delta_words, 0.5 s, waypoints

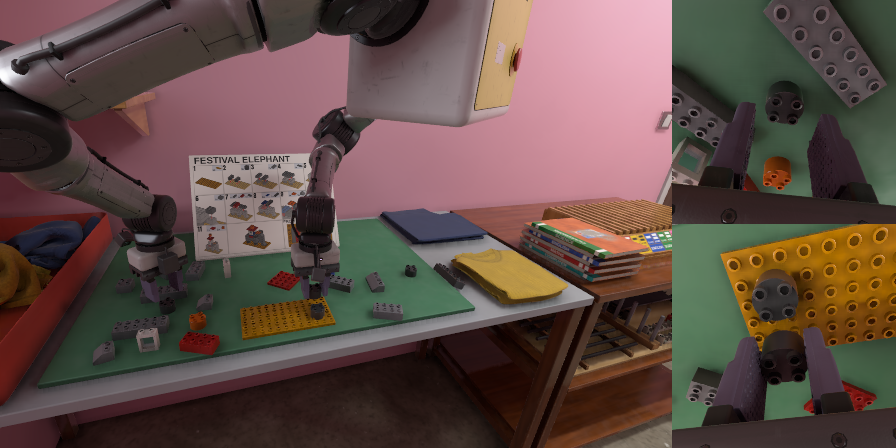R -31 419 635, 0 100 0, -96 0 -29, 30. L -349 418 613, 0 100 0, 58 0 81, 41. Base. Camera 486, 2 38 92, 100 -4 0

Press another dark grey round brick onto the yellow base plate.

R left 1 down 12 close 30 L right 1 down 18 tipaway 0 B500500500
